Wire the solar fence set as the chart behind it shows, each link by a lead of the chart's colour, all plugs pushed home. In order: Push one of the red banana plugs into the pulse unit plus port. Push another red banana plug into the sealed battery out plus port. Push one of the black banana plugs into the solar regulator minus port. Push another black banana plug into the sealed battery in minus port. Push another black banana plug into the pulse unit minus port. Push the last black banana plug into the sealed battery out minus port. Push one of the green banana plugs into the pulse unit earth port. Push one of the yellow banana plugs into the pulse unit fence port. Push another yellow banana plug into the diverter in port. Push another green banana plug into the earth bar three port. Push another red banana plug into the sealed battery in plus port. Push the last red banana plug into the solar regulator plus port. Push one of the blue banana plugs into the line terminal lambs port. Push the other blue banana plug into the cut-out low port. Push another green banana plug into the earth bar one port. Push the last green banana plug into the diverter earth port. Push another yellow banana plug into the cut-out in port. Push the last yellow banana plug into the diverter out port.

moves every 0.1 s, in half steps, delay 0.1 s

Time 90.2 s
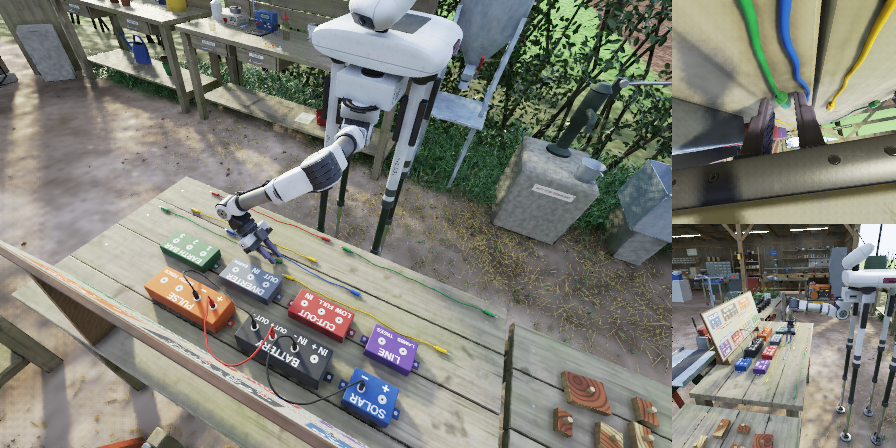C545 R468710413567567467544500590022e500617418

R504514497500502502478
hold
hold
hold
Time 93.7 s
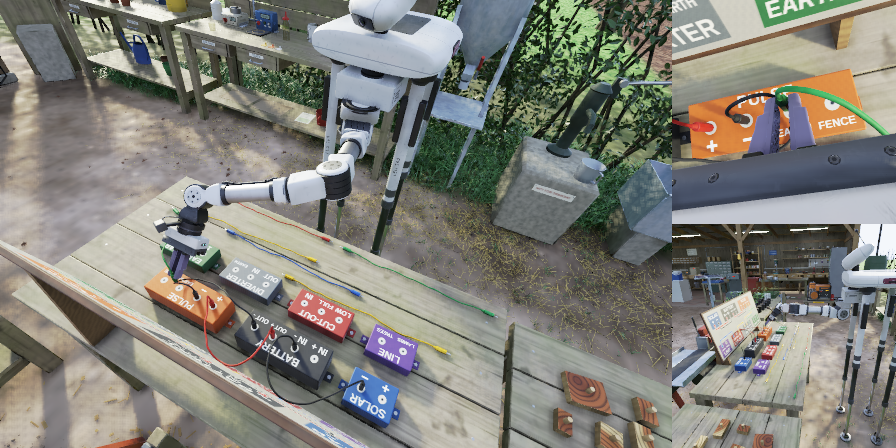C545 R403683372471575440410499543011e509622415

hold
hold
hold
hold
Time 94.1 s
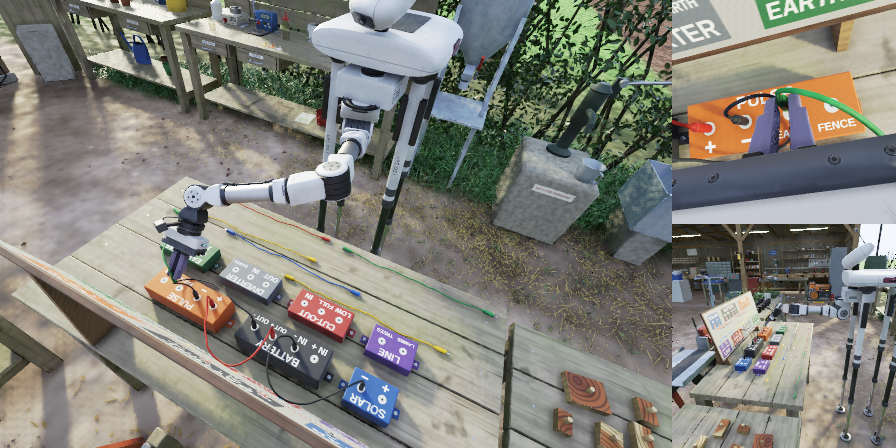C545 R403683372471574440410499543011e509623415

hold
R503520506
R505538509
R502540502
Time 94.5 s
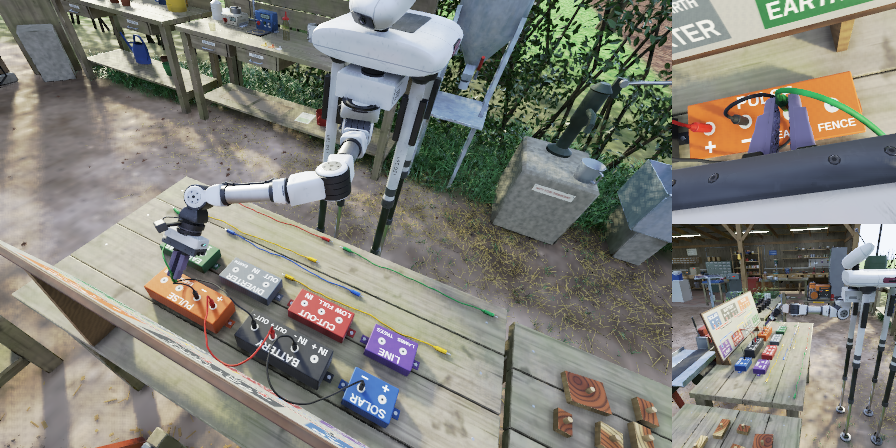C545 R403684373471574440410499543011e509623415

R497524492
R497516494
R500514498
R502512500
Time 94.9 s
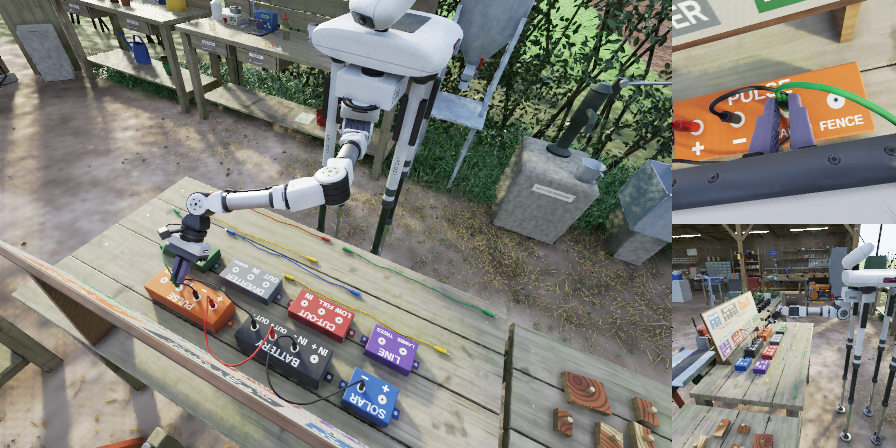C545 R403690373471574440410499543011e508627414

hold
hold
R500514500
R502524500
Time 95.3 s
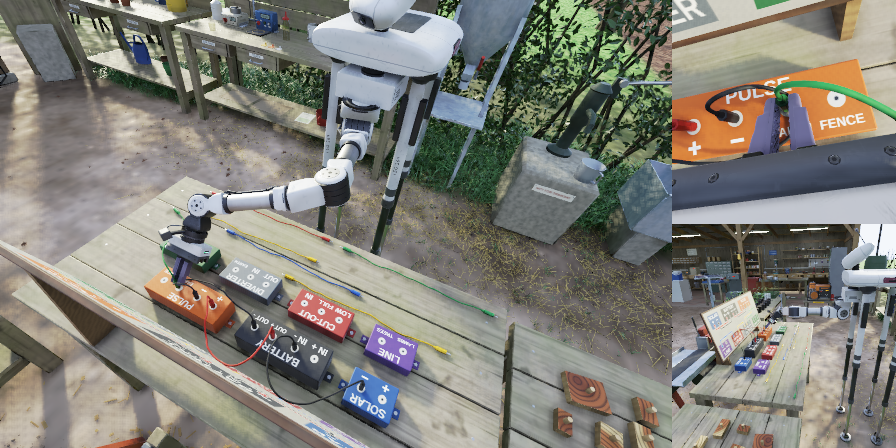C545 R403691373470574440410499543011e508628414

R502528500
R502530500
R502524500
hold
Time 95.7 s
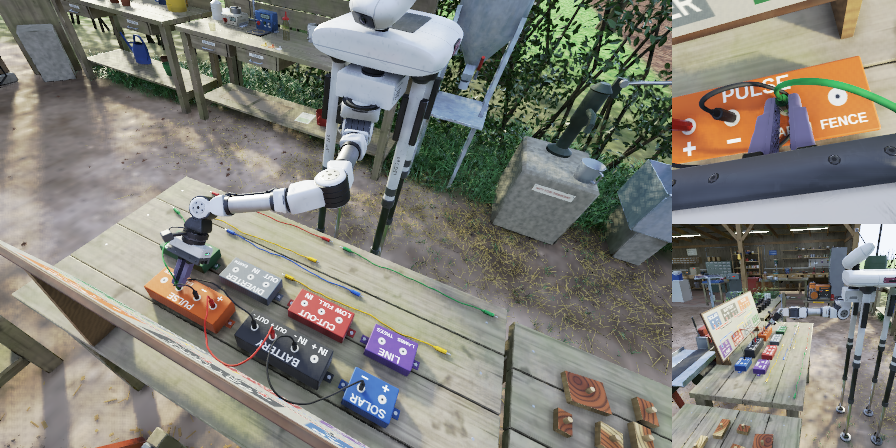C545 R403693373470573439410499543011e508629414

hold
R502512500
R502502500504500497511
R502500500
hold
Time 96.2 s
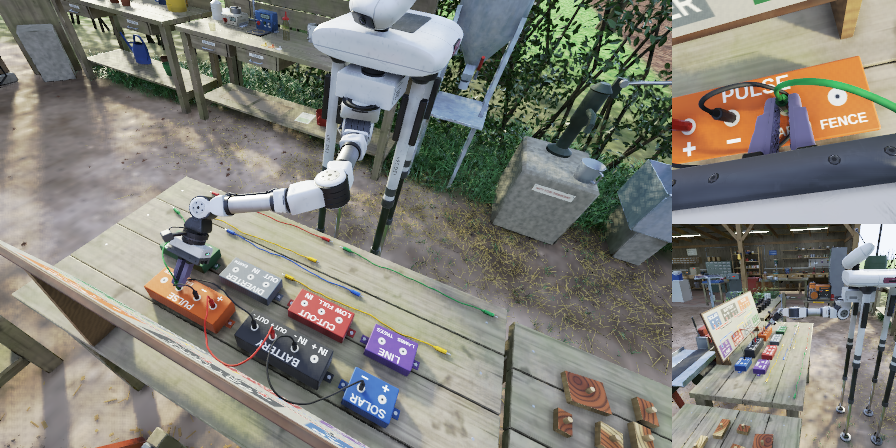C545 R403693373470573439410499543011e509629414

hold
hold
R500498500
R501498504
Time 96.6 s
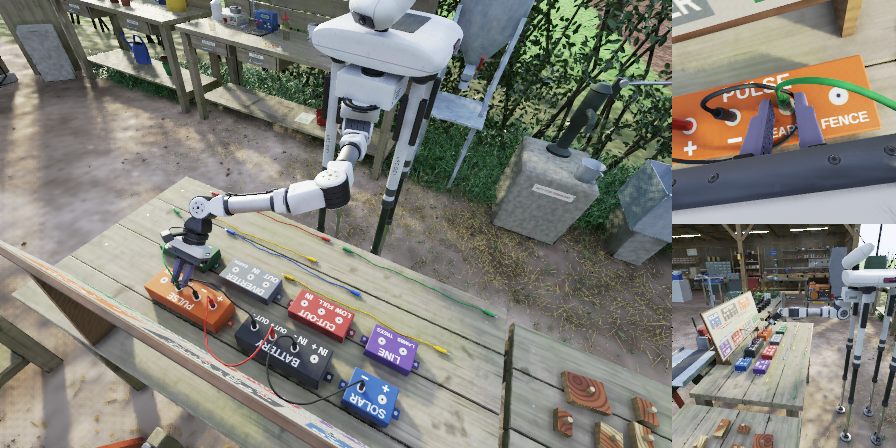C545 R404693373470574440410499543022e509629414

R506492515
R516486530502500498500
R527480549505508489500e522468497
R537480563507516479500e520460497
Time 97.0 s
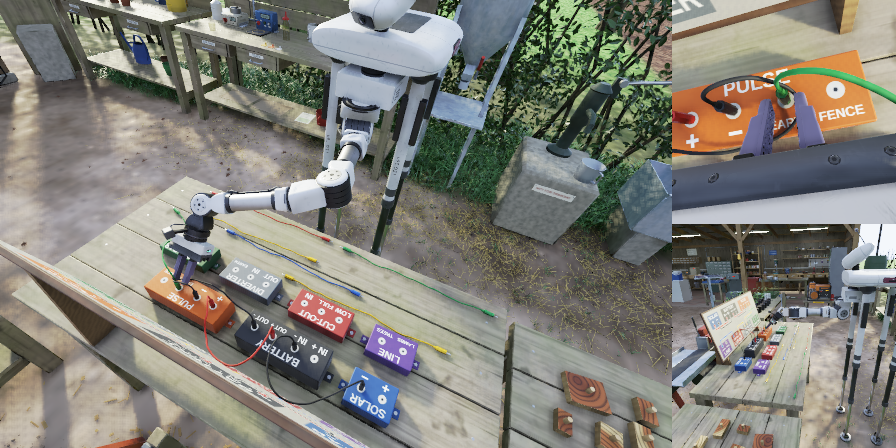C545 R405691376471574440410500543022e510628414

R549480578512524468500e524452499
R557482589514530460500e518450501
R564488594516532453500e512458502
R564492594516534453500e503458506
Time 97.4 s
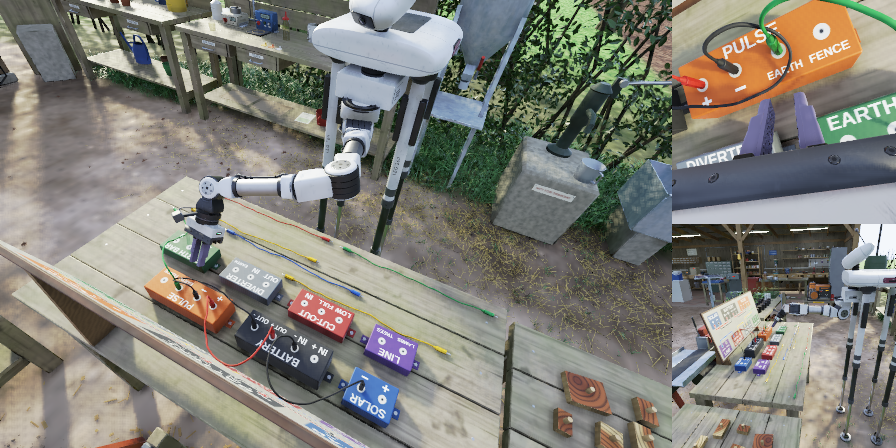C545 R412688388476582448417511554022e515619414

R566494594518534453500
R569498591518534453500
R573496587517534451500e495472507
R578498582517534451500
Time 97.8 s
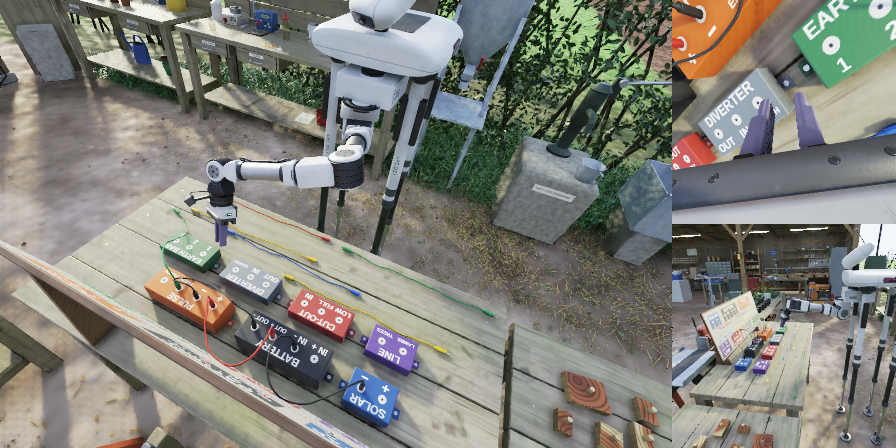C545 R427686410495592462442528576022e516612414

R587496573518534453500
R595498559518534453500
R603498540516534453500e520482501
R608498523516534453500e525480503
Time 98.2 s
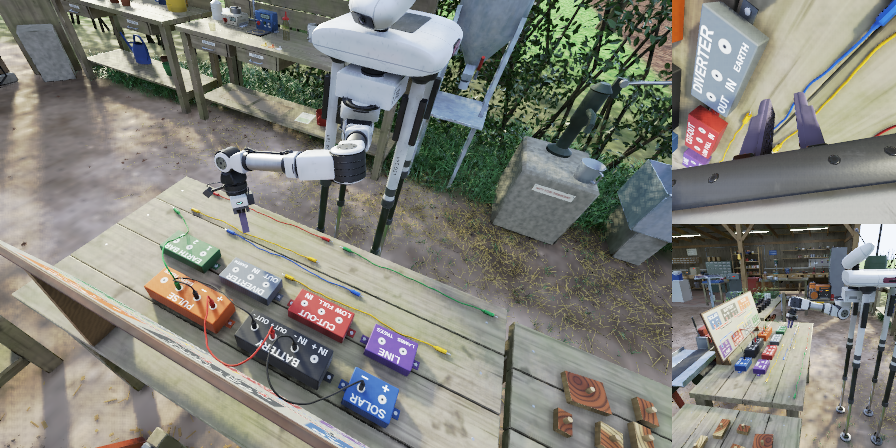C545 R444685424518594471472533590022e517608415

R612498504518534453500e533482501
R612504490517532451500e532488499
R608514481517532451500
R602528478516534453500
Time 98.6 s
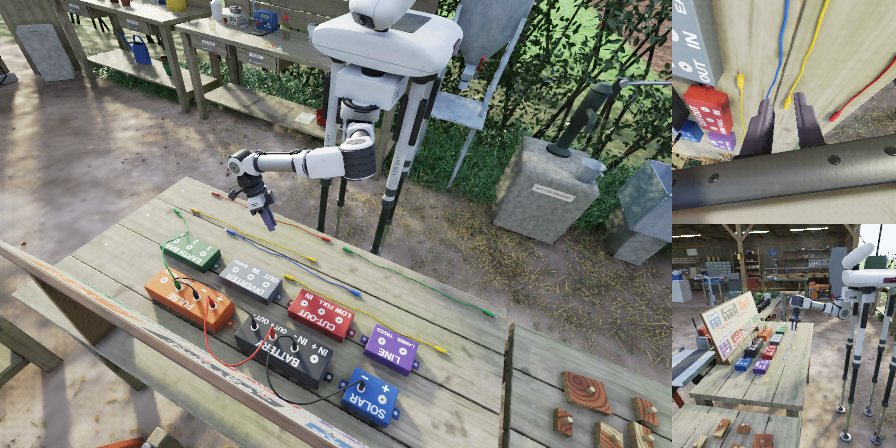C545 R466685426541588474505527596022e523605415

R584542478516534453500
R564550481516532455500e468510501
R540548484513528462500e450500505
R525538488510522470500e454504504
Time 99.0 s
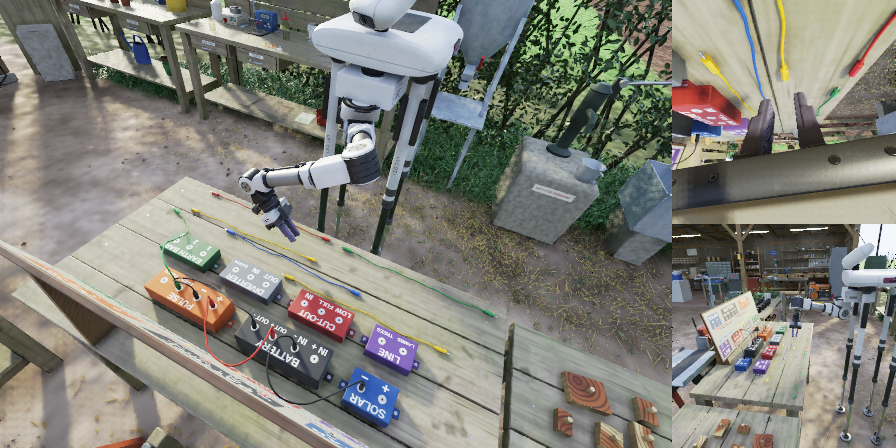C545 R484693422561574471534509594022e524607415

R511522494e474510502
hold
R500500498500500500500
R500500500
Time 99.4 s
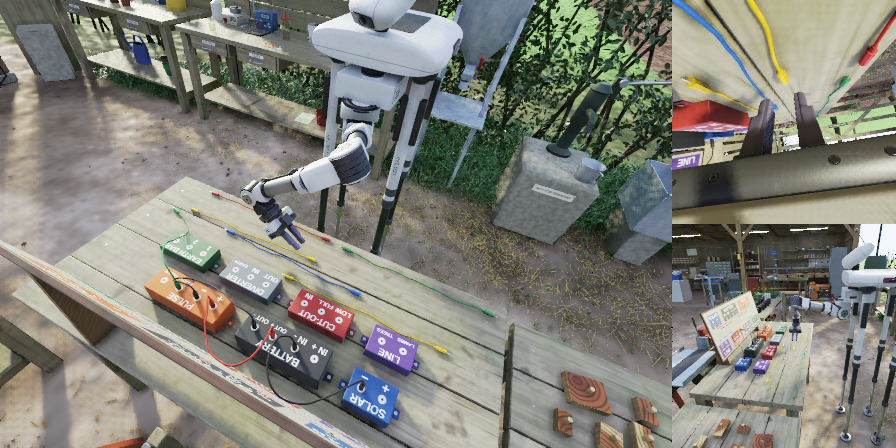C545 R487699421567567468543500590022e518608415

R504504499
R519516491
R534530483
R543546478
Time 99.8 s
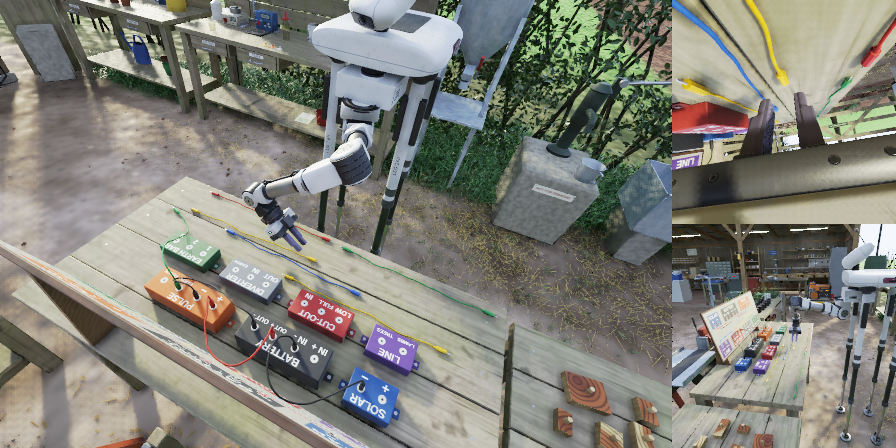C545 R490700419567567468543500590022e519609415

R544552480
R530544486
R517532492
R506518497
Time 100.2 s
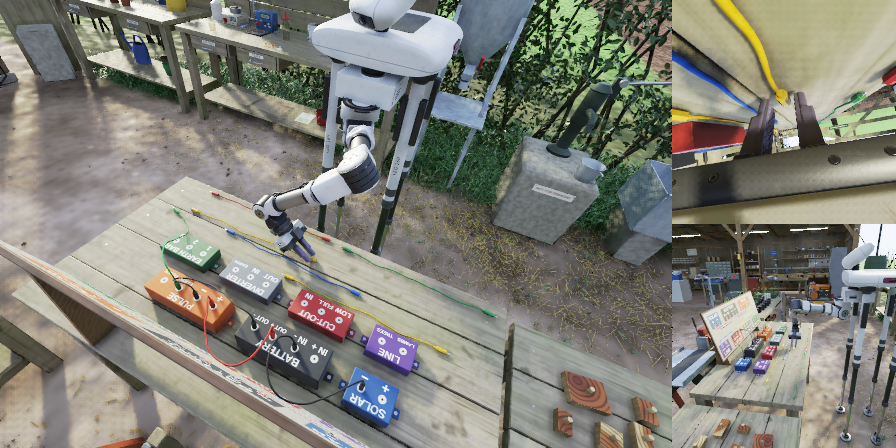C545 R497710416567567468543500590022e524614413

hold
R502506500500500500478
hold
hold
hold
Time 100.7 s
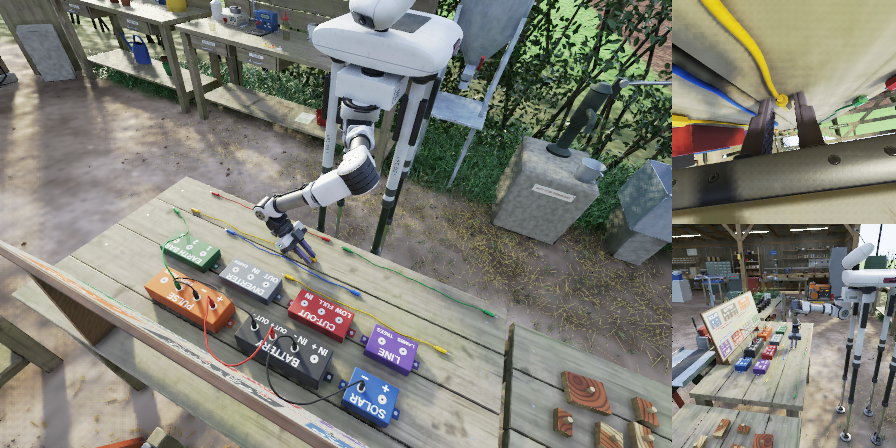C545 R497710416567566467543500590022e524615413

hold
hold
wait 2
R500484500
R498458500498498502500
